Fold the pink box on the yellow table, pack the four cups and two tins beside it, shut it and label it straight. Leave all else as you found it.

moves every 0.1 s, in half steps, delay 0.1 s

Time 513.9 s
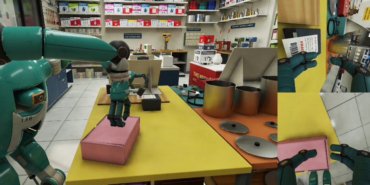C516 R485569388502600498472499404030t500476629i512523631m488523631e416502358 L510571522587549500549413500030t500524630i512477631m488477631e413515574

hold
hold
hold
B497497502
B490490508
B482482514
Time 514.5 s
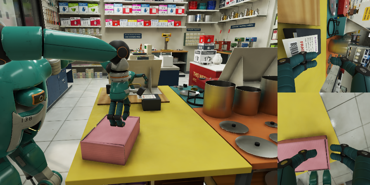C516 R485569388501600498472499404030t500476629i512523631m488523631e416502358 L509571522587550500550413500030t500524630i512477631m488477631e412515574

B476476518
B474475519
B478479517
B486486511
hold
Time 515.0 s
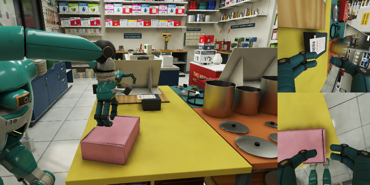C516 R473569388502600498478499402030t500476629i512523631m488523631e408502354 L489570523587549506549413503030t500524630i512477631m488477631e390515569

hold
hold
hold
hold
hold
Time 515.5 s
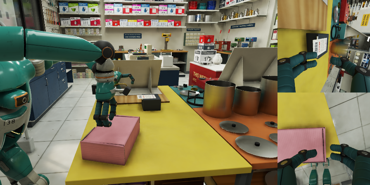C516 R473569388502600498479499402030t500476629i512523631m488523631e407502354 L488571524587550507549413504030t500524630i512477631m488477631e388515569

hold
L515542499t500498500i500502500m500502500
L527578497t500498499i500501500m500502499
L533576497t500496498i500503499m500504498
Re500498500 L537558497t500499499i500501499m500502499e535548490
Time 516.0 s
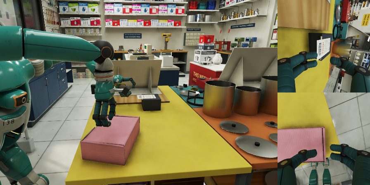C516 R473569388502600498479499402030t500476629i512523631m488523631e407502354 L491580523587550507549413504028t500523630i512478630m488478631e393519567

L542536500t500498499i500503499m500503499e526548491
L546520505t500501501i500500501m500499501e524534489
L537504504500500500500
hold
hold
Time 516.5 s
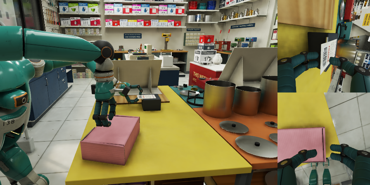C516 R473569388502600498479499402030t500476629i512523631m488523631e407502354 L502589523586550507550413504025t500521629i512480630m488480630e400529564

hold
L501502504t500498500i500502500m500502500
L504502505501500502500t500495500i500505500m500505500
Li500505500
L501500502t500496500i500505500m500505500
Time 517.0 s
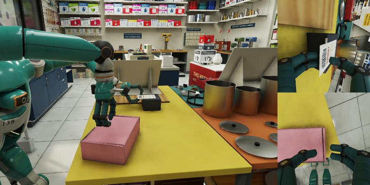C516 R473569388502600498479499402030t500476629i512523631m488523631e407502354 L503589524586550507550413504022t500520629i512481631m488481631e400529564

Lt500497500i500505500m500505500
Li500505500m500505500
Lt500497500i500505500m500505500
Lt500497500i500505500m500505500
Lt500496500i500505500m500505500
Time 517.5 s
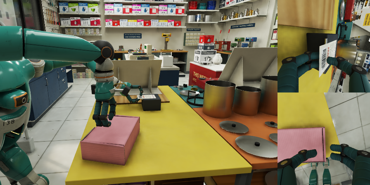C516 R473569388502600498479499402030t500476629i512523631m488523631e407502354 L503589524586550507550414504010t500515629i512488631m488488631e400529564

Lt500496500i500505500m500505500
Lt500496500i500505500m500505500
L500498500t500496500m500504500
L493490498t500499499i500502499m500501499
L487480498t500496496i500504497m500503497
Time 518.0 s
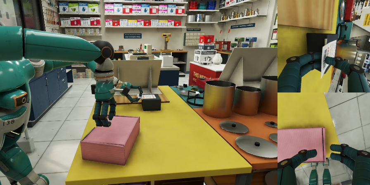C516 R473569388502600498479499402030t500476629i512523631m488523631e407502354 L503588524586550507550414504000t500511630i512494631m488494631e400528564

L478464497t500493494i500506495m500506495
L476448498t500492495i500506496m500506496
L473432495i500506497m500506497
L469422485
L470436458500502500500t500493496i500507497
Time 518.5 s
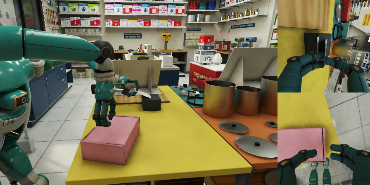C516 R473569388502600498479499402030t500476629i512523631m488523631e407502354 L497577523586550507550414504000t500509628i512496630m488496629e395522567

L472460427500506500500m500506497
L476478409500508500500
L478490402498508501500e543510476
L480496401498508501500e552514469
L480496401500508500500e557518463
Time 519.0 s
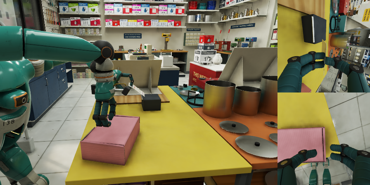C516 R473569388502600498479499402030t500476629i512523631m488523631e407502354 L489566504586551502550414501000t500509628i512496630m488496630e399521564

L477496400500508500500e559524458
L478494402500508500500e559520451
L478496402500508500500e560518442
L480492401499510498500e556516442
L479496399500510500500e557518429
